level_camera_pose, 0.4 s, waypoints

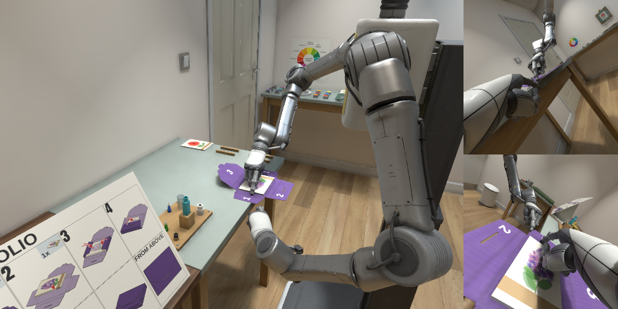R 94 604 1016, -9 98 -20, -40 -22 -89, 0, tips 27 86 102, 31 120 130, 5 43 70, -11 41 63. L 93 654 821, -12 78 61, 15 63 -77, 0, tips 27 -86 101, 31 -119 131, 5 -43 69, -10 -41 63. Base. Camera 1398, 0 41 91, 100 -1 0
R524651504491598480460478411000t500500500i500500500m500500500r500500500 L523664455488578561515563423000t500500500i500500500m500500500r500500500 B500500500

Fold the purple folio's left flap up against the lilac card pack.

R524652504491598481460479411000t500499501i500497502m500500499 L522660460489578561515562423000t500500501i500501501m500499500
